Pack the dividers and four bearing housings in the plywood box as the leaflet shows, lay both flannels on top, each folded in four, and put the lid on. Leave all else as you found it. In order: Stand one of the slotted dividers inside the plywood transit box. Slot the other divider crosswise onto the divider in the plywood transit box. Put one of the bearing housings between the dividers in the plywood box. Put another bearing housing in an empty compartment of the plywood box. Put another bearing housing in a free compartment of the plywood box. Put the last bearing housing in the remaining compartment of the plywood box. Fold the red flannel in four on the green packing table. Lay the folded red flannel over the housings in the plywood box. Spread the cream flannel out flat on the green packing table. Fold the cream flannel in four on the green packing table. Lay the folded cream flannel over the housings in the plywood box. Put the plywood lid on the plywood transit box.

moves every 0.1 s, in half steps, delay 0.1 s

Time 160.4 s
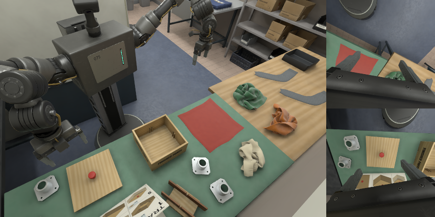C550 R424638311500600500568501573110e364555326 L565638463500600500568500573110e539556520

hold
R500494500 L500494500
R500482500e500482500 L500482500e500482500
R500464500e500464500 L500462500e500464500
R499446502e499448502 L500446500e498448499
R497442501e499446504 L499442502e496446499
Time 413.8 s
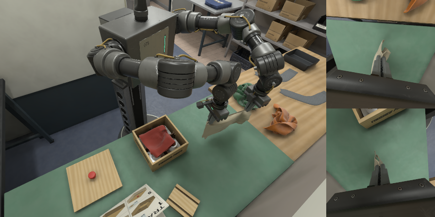C550 R566658363500600500465500594004e514569337 L620659383499600500535500406003e597574440

R456518560500534500500 L477516493501534498500
R468532558500526500500 L479532509500526500500
R480546555 L489546528500514500500
R490554552 L494556543
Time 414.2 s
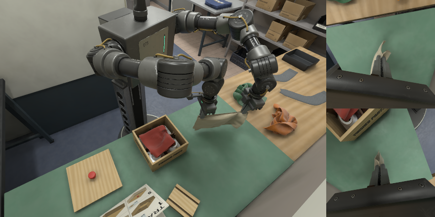C550 R558662373501600500485501599004e515569337 L616663382500600500515500401003e596574438

R491564559 L496564559e541518549
R489572569 L493572571
R487578579 L489578580
R488582584 L490582584
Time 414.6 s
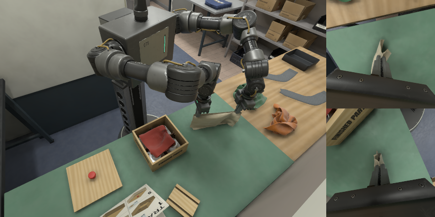C550 R557674385501600500486500599004e521578342 L614675393500600500514500401003e603577446

R489580580 L490580582
R489576575 L493576577
R489562565 L493562566
R489552554 L493550555
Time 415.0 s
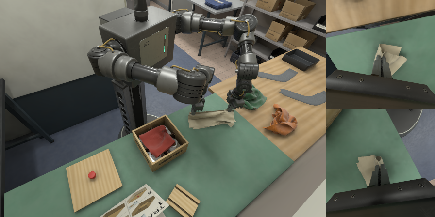C550 R555689399500600500486501599004e528590351 L613689407500600500514500401003e610585458

R492536540 L494536543
R494526530 L496526531
R498514516 L499516519
hold
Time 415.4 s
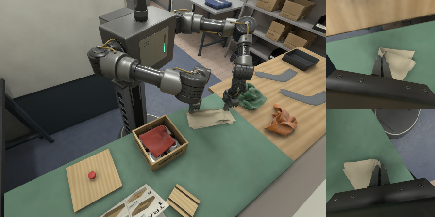C550 R554696407501600500485501599004e532598359 L611696415500600500514500401003e614590465

R500502500
L502502501
hold
L500500500500500500500
hold
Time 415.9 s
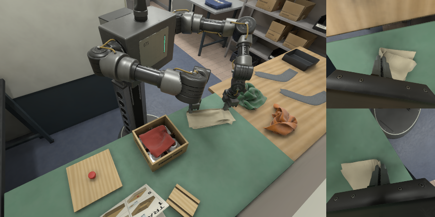C550 R554696407501600500486500599004e532598359 L611696415500600500514500401003e614590465

hold
hold
L500500500
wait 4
R498500499499502502525 L500500500500500500525
hold
hold
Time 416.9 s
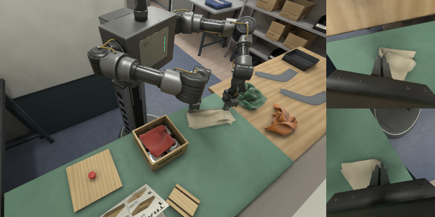C550 R554696407500600500486501599005e532598359 L611696415500600500514500401003e614590465

hold
hold
hold
R500490500 L500490500
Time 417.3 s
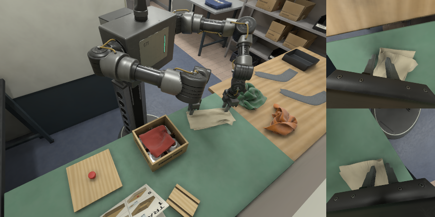C550 R553696407500600499486501599029e532598359 L611696415500600500514500401028e614590465

R500472500 L502474501
R500456485503500499505 L504458489500506500506
R495454459503502499500 L503456465503516499500
R493468426504504500500 L506468431504530500500
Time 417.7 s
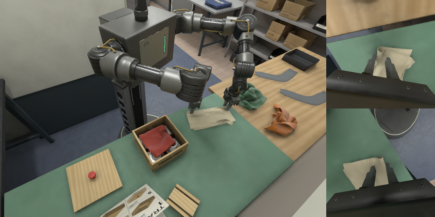C550 R554691406500600500486500599031e532595358 L612691414500600500512500401032e614588466

R490492401506506500500 L506492401507544499500
R489512394507506503500 L507510391507548499500e445526390
R488520400506504502500 L507520397506546500500
R492520430504504501500 L506522427504534500500
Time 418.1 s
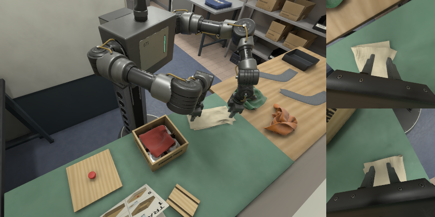C550 R551690386499600504490496599034e521593339 L613690394500600505482505402034e604589445

R496524462e481508473 L504526458
R498522488e493510495 L502522486e490528481
L501514498500502500500
L502504501
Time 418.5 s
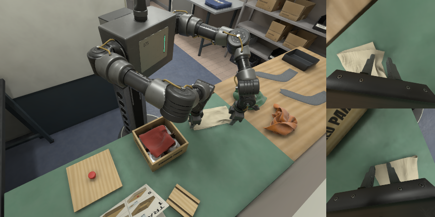C550 R551694381499600505491495599034e519595336 L614694389501600506474506404034e599594438

hold
hold
hold
R500500500
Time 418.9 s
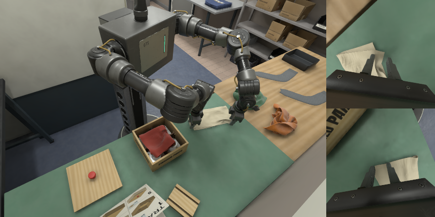C550 R551694381499600505491495599034e519595336 L613694389501600506473506404034e599594438

R504500495
R510500485 L499500502
R512508481 L497508501
R508522486 L497520501
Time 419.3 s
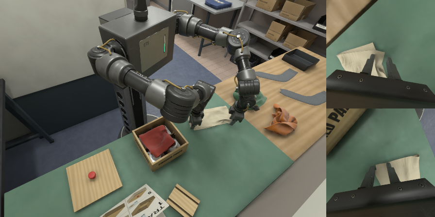C550 R552694379499600505491495599034e518595336 L613694389501600506473506404034e599594438

R501532496 L498530499
R500530500 L500530500
R499520502 L500520500
R500512500
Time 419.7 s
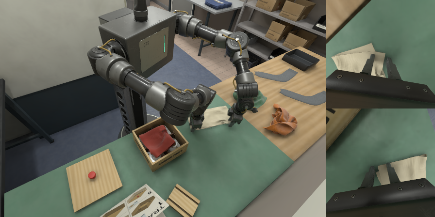C550 R553698379499600505491495599033e518599336 L613698389501600506473506404034e598597437

R500512500500500500500 L500512500
L502512501
hold
hold
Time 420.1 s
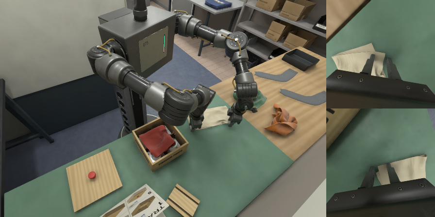C550 R553698379500600505491495599033e518599335 L613698389502600506473506404034e598598437

hold
R500514500499500502467 L502514501499500502466
hold
hold
hold
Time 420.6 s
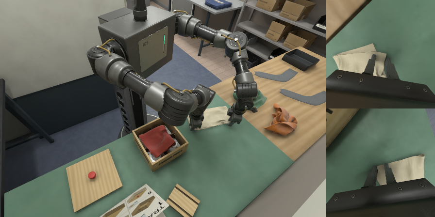C550 R553698379500600506491494599016e518599335 L613698390502600506473506404020e598598437

hold
L499518497499500502500
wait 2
R500516494
L501520498
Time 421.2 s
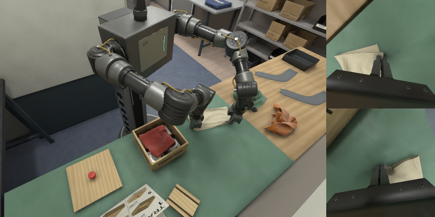C550 R553698379500600506491494599002e518599335 L613698390502600506474506404005e598597437

hold
L501518498
R500514494 L499516497
R500512494
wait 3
R501496498497496501500 L501500503497490501500
R502478501496492500500 L503482510497478501500
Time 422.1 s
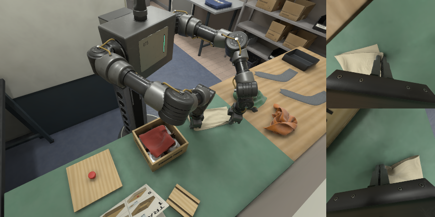C550 R553698379500600506491494599002e518599335 L613698389502600506474506404005e599597438

R504456512494486500500 L508462527495462502500
R505442524494484500500e516450524 L512446544495450502500
R504442532494484500500e520444532 L516438556494446500500
R505448535494484500500e520454532 L514444555494448500500
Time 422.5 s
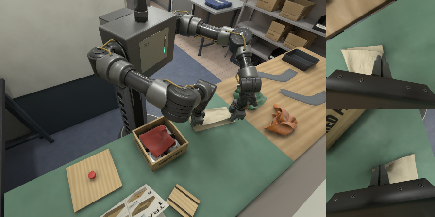C550 R553691381500600503484497599002e520593337 L615692393500600503494503400002e604593445

R505462526496488500500e516468526 L512460544496458500500
R504474517497490501500e510480517 L510474530497470501500
Re505492509 L507488516500484500500
R499496502
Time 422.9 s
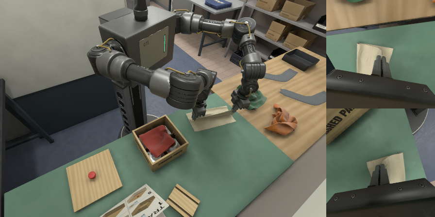C550 R555683386500600500475500597002e523586343 L617683402499600500523500403002e611588458

hold
hold
hold
R494492509 L499492513
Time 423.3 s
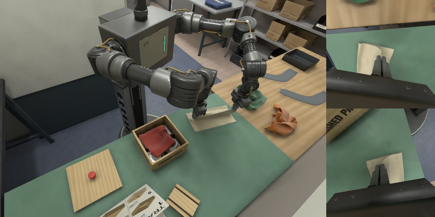C550 R555682387500600500475500597002e523586343 L617682403500600500525500403002e611588458

R490480520 L494480526
R484462541 L489464549500498500500
R477452557500498500500 L484454567
R474452569 L481452579500496500500
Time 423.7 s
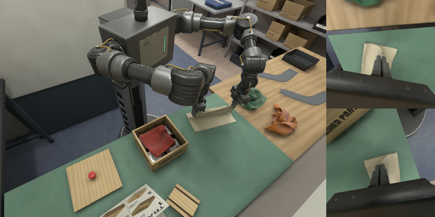C550 R553678391500600500475500597002e524584344 L615678408500600500525500403002e613585463

R474458574499496502500e520466547 L480458581
R475468572e521472549 L482468577503498499500
R476478564e519480549 L483476569e508476559
R480486550 L487484553e504476545
